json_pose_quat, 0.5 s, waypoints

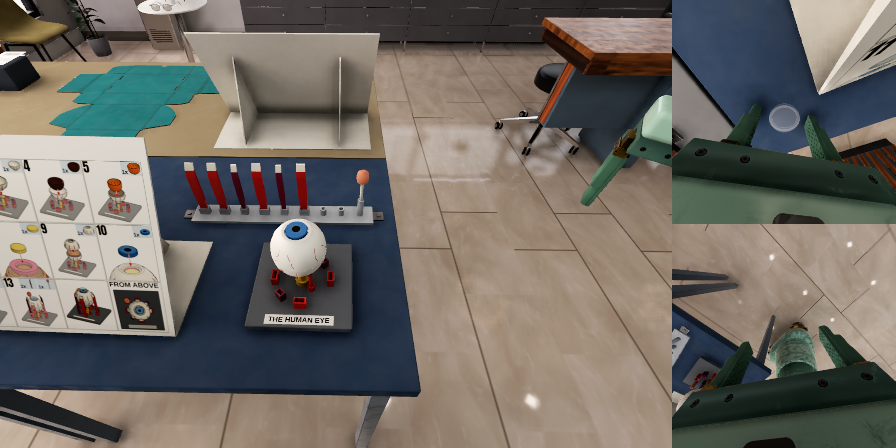R 454 -352 221, 1 -1 -100, -56 -83 0, 93. L 367 730 13, -1 0 -100, -60 -80 1, 61. Base. Camera 181 2 488, 67 2 -74, 3 -100 0
{"right": {"position": [0.454, -0.352, 0.221], "rotation": [0.001, 0.956, -0.295, 0.006], "gripper": 0.093}, "left": {"position": [0.367, 0.730, 0.013], "rotation": [0.004, 0.948, -0.319, -0.006], "gripper": 0.061}, "base": [0.000, 0.000, 0.000]}

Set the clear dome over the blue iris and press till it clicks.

{"left": {"position": [0.367, 0.730, 0.014], "gripper": 0.029}}
